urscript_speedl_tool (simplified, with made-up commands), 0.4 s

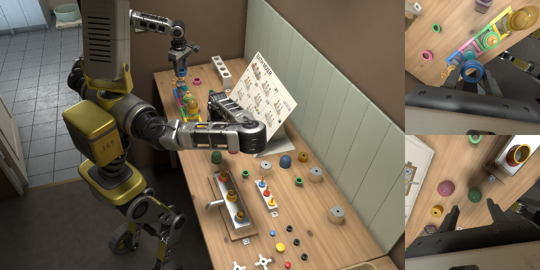R 42 963 963, 0 100 0, -45 0 -89, 64. L -121 859 1327, 0 100 -1, -57 -1 -82, 49. Base. Camera 1076, -2 69 72, 100 3 0

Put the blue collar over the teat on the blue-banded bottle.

right: speedl(in_tool([-0.014, 0.012, 0.073, -0.01, 0.00, -0.04]), a=5)
right: rq_move(106)
left: speedl(in_tool([-0.117, -0.134, 0.071, 0.01, 0.00, -1.00]), a=5)
left: rq_move(155)
set_base([0.000, 0.000, 0.000])
